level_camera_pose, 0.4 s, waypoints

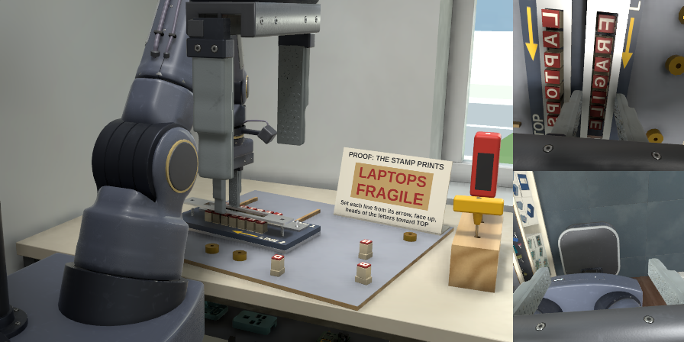R 2 89 448, 0 100 0, -43 0 -90, 110. L -53 361 1209, 0 100 0, -56 0 -83, 35. Base. Camera 427, 0 24 97, 100 -1 0
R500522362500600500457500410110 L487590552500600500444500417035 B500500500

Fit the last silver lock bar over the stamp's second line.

L487591552500600500444500417026
